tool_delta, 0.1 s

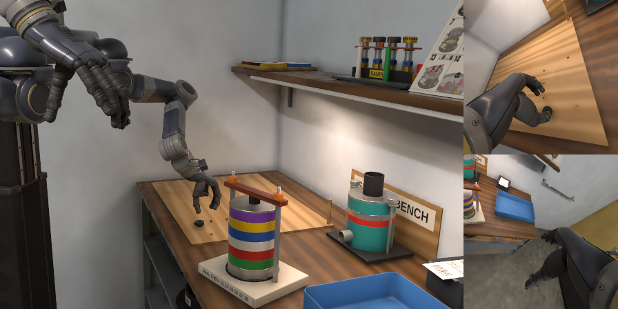R -216 114 695, 0 100 0, 98 0 -19, 96, tips 15 -12 123, 21 106 124, 4 106 125, -13 107 122, -28 104 102. L -73 511 1393, 0 100 -1, -72 0 -70, 45, tips 15 -17 124, 24 -77 125, 6 -77 125, -10 -41 66, -22 -39 60. Base. Camera 589, 0 24 97, 100 -2 0

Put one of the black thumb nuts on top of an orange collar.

R500500500t500500500 L479505515500499491501t500500500m500500500r500500500l500500500 B500500500
